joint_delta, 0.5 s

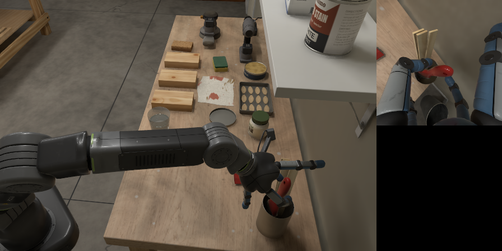R joints 67 35 42 71 150 -38 -80, 590 -462 194, 59 -39 -71, -55 -83 1, 43, tips 0 -30 146, 111 0 132, 0 29 147, -111 0 132. Camera 150 -642 821, 44 56 -70, 78 -62 -1

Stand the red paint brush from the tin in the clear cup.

R500500500500500500500483t500510500i504500497m500491500r496500497
